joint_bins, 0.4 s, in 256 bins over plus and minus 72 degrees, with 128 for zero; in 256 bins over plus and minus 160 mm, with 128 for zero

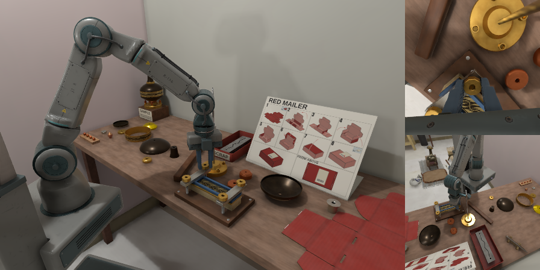R joints 45 23 -23 109 12 51 -103, 269 -415 84, 0 1 -100, 50 -87 0, 26. Torso joints 375. Base. Camera -451 -653 528, 87 29 -40, 31 -95 -3

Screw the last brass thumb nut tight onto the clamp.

115 131 111 128 137 130 203 1 128 128 128 128
